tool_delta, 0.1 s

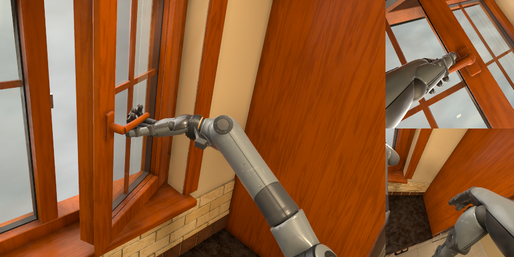R 427 200 507, 0 100 0, 3 0 100, 96, tips 17 -13 122, 29 106 123, 6 107 125, -18 107 121. L -92 321 763, -75 -64 13, 59 -76 -27, 0, tips 67 -95 79, 27 -80 105, 6 -85 111, -16 -78 106. Camera 2054, 6 44 90, 99 -12 0

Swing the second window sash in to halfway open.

R497499500500500500500 L496526466503513508500t499500500i500500499m500500500r500503500
